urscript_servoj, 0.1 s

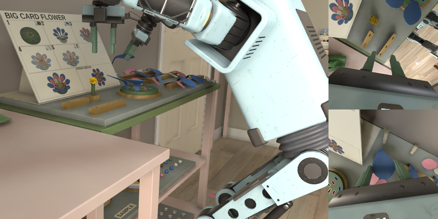R joints 128 36 -93 105 70 -71 34, 602 -115 932, 49 15 -86, 58 -79 20, 62. L joints 152 63 -103 122 -70 95 -10, 414 290 991, 0 0 -100, -93 -38 1, 40. Torso joints 345. Base. Camera -219 1121 1085, 44 -86 -25, -88 -47 5
servoj([2.2394, 0.6234, -1.6251, 1.8244, 1.2303, -1.2378, 0.5851]) # right
rq_move(111) # right
servoj([2.6567, 1.0989, -1.8009, 2.1270, -1.2273, 1.6582, -0.1661]) # left
rq_move(162) # left
set_torso([0.345])
set_base([0.000, 0.000, 0.0000])

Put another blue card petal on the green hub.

servoj([2.2714, 0.5999, -1.6140, 1.8378, 1.3217, -1.2909, 0.4434]) # right
rq_move(117) # right
set_base([0.000, 0.000, 0.0001])
